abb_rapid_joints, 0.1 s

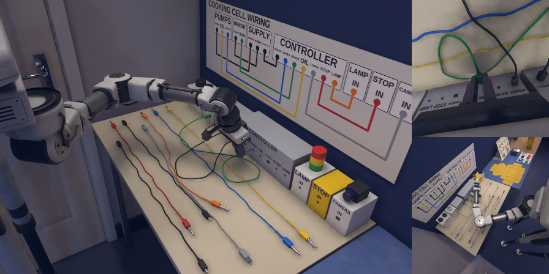R joints -48 85 87 107 -68 -84 -59, 797 -45 57, 34 1 -94, 0 100 1, 13. Torso joints 575. Base. Camera 237 -749 715, 43 71 -56, 86 -52 0
MoveAbsJ [-48.1,84.8,87.4,107.4,-68.5,-84.0,-59.3], vmax, fine, tool0;
g_MoveTo 13.0;
Set_torso [574.6];
Set_base [0.0,0.0,0.0];

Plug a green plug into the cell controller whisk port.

MoveAbsJ [-47.4,84.8,87.2,106.0,-68.4,-83.8,-58.6], vmax, fine, tool0;
g_MoveTo 0.0;
Set_base [-0.1,0.0,0.0];
